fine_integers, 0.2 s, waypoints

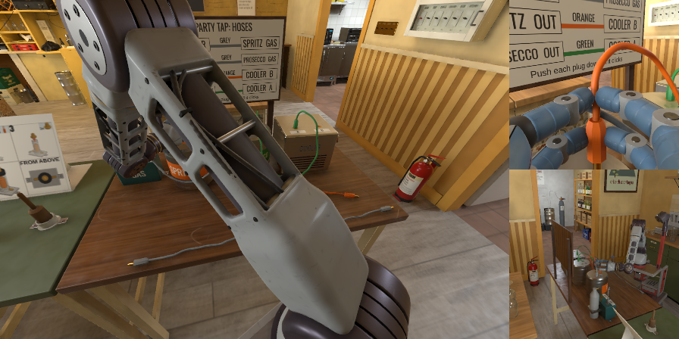R 953 -43 258, 46 -89 3, -89 -46 -1, 0, tips 18 -7 148, 18 9 147, -18 14 146, -18 -11 146. Base. Head -35 38. Camera 299 141 547, 65 -45 -62, -57 -82 0
95264,-4304,25800,15262,-9348,15734,37,1787,-731,14754,1842,905,14659,-1842,1419,14550,-1842,-1132,14561,0,0,0,-6052,6660

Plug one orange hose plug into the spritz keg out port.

95410,-3909,23756,15336,-9267,15761,0,1816,2914,12189,1842,-3750,10967,-1842,-3090,11388,-1842,3255,11209,15,67,4,-6043,6661
